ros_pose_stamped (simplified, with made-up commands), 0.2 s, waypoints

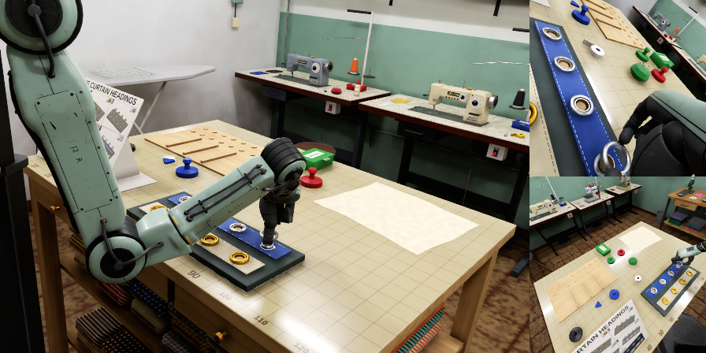R 378 341 55, 0 0 -100, -11 99 0, 22, tips 23 28 129, 23 84 131, 8 53 80, -14 50 71. Base. Camera 540 -622 595, -18 91 -37, 97 22 7
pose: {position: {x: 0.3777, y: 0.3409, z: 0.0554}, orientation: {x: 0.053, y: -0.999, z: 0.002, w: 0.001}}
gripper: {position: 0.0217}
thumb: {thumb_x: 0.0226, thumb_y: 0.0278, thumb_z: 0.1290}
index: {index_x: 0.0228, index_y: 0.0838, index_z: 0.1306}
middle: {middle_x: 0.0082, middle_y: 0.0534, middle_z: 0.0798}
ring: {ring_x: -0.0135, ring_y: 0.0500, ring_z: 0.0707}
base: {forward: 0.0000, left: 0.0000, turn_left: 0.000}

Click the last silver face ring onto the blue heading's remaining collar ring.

pose: {position: {x: 0.3778, y: 0.3410, z: 0.0363}, orientation: {x: 0.053, y: -0.999, z: 0.001, w: 0.000}}
gripper: {position: 0.0065}
thumb: {thumb_x: 0.0226, thumb_y: 0.0368, thumb_z: 0.1260}
index: {index_x: 0.0238, index_y: 0.0748, index_z: 0.1276}
middle: {middle_x: 0.0082, middle_y: 0.0538, middle_z: 0.0772}
ring: {ring_x: -0.0135, ring_y: 0.0505, ring_z: 0.0691}
